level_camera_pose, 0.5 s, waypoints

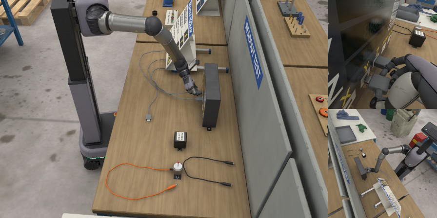R 190 1083 1210, 60 80 -7, -14 1 -99, 13, tips 10 21 91, 17 56 93, 5 37 53, -8 36 47. Base. Camera 1135, 0 71 71, 100 0 0
R547771553560580493486501401013t500500500i500500500m500500500r500500500 B500500500

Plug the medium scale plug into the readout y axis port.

R544771553560580493486501401000t505520491i502480488m500499501
